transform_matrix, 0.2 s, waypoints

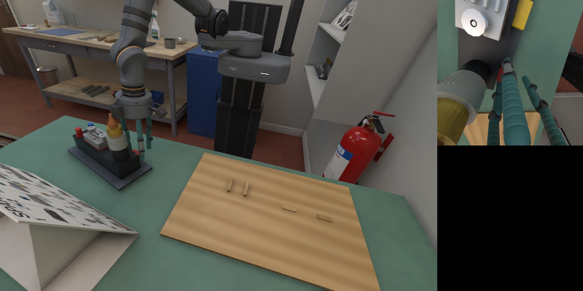R 534 -247 56, 7 -2 -100, -76 -65 -4, 58. Base. Camera 1008 124 507, -78 -16 -60, -26 96 8
matrix: 0.651 -0.756 0.067 0.534 -0.757 -0.653 -0.024 -0.247 0.062 -0.035 -0.997 0.056; gripper: 0.058
base: 0.000 0.000 0.000

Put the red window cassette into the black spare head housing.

matrix: 0.651 -0.756 0.065 0.531 -0.757 -0.653 -0.023 -0.247 0.060 -0.034 -0.998 0.076
